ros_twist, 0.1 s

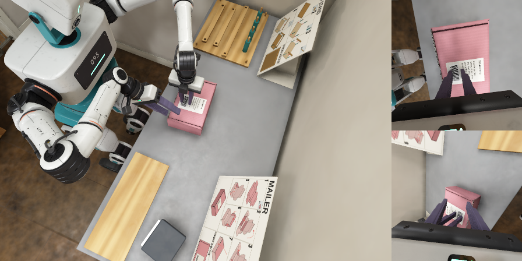R 433 -21 148, 62 18 -76, -77 -4 -63, 60. L 459 82 88, 1 0 -100, 100 5 1, 26. Base. Camera 629 -389 959, -9 37 -92, 94 34 5

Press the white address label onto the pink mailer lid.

right_twist: {linear: {x: 0.058, y: -0.101, z: 0.061}, angular: {x: -0.04, y: 0.25, z: 0.00}}
right_gripper: {position: 0.060}
left_twist: {linear: {x: -0.001, y: 0.000, z: 0.029}, angular: {x: 0.00, y: 0.00, z: 0.00}}
left_gripper: {position: 0.026}
cmd_vel: {linear: {x: 0.000, y: 0.000}, angular: {z: 0.00}}
